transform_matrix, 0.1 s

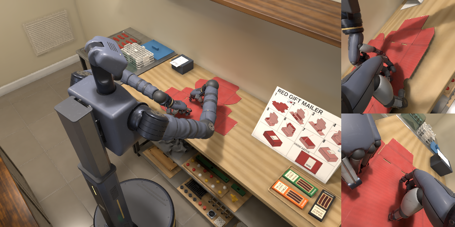R 600 -59 815, 2 0 -100, 12 99 0, 58, tips 8 -2 124, 13 98 125, 6 44 71, -10 41 63, -21 39 57. L 456 -58 812, 6 -4 -100, -83 55 -7, 31, tips 17 -15 108, 16 -78 107, 6 -43 75, -10 -40 67, -21 -39 60. Base. Camera -437 -774 1975, 53 48 -70, 63 -77 -5
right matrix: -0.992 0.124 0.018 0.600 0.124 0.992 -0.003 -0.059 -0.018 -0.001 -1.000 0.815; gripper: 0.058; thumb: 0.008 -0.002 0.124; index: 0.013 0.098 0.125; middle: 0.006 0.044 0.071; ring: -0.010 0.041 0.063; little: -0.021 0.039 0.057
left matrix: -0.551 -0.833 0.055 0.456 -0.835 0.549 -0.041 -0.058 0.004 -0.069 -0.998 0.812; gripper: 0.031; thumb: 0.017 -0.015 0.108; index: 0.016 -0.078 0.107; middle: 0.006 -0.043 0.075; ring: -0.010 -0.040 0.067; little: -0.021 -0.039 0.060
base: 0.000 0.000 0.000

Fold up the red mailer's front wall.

right matrix: -0.992 0.125 0.000 0.597 0.125 0.992 -0.001 -0.062 0.000 -0.001 -1.000 0.802; gripper: 0.055; thumb: 0.015 0.000 0.125; index: 0.015 0.094 0.126; middle: 0.006 0.044 0.072; little: -0.021 0.039 0.058
left matrix: -0.550 -0.833 0.062 0.468 -0.835 0.549 -0.041 -0.058 0.000 -0.075 -0.997 0.822; gripper: 0.016; thumb: 0.012 -0.021 0.104
